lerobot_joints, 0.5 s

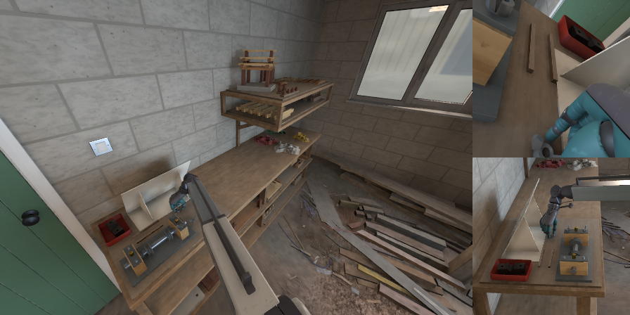R joints 12 79 324 38 -79 -94, 837 -57 829, 0 0 -100, 27 96 0, 16, tips 15 22 122, 15 70 123, 7 36 86, -8 31 78, -18 32 70. Torso joints 683. Base. Camera 25 115 1685, 66 -53 -53, -62 -78 0
{"j1.pos": 12.3, "j2.pos": 79.0, "j3.pos": 323.8, "j4.pos": 37.7, "j5.pos": -79.1, "j6.pos": -93.9, "grip.pos": 17, "thumb_x.pos": 15.0, "thumb_y.pos": 21.9, "thumb_z.pos": 121.8, "index_x.pos": 15.1, "index_y.pos": 69.5, "index_z.pos": 122.7, "middle_x.pos": 6.7, "middle_y.pos": 36.4, "middle_z.pos": 86.1, "ring_x.pos": -8.3, "ring_y.pos": 31.4, "ring_z.pos": 78.5, "little_x.pos": -18.3, "little_y.pos": 31.9, "little_z.pos": 70.5, "t1.pos": 682.5, "forward.pos": 0.0, "left.pos": 0.0, "turn_left.pos": 0.0}

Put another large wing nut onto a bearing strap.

{"j1.pos": 12.3, "j2.pos": 78.9, "j3.pos": 324.0, "j4.pos": 37.7, "j5.pos": -79.0, "j6.pos": -93.9, "grip.pos": 0, "thumb_x.pos": 15.1, "thumb_y.pos": 36.8, "thumb_z.pos": 121.9, "index_x.pos": 16.1, "index_y.pos": 58.6, "index_z.pos": 121.7, "middle_x.pos": 6.6, "middle_y.pos": 36.4, "middle_z.pos": 86.3, "ring_x.pos": -8.3, "ring_y.pos": 31.4, "ring_z.pos": 78.4, "little_x.pos": -17.5, "little_y.pos": 32.3, "little_z.pos": 70.2, "t1.pos": 682.5, "forward.pos": 0.0, "left.pos": 0.1, "turn_left.pos": 0.0}
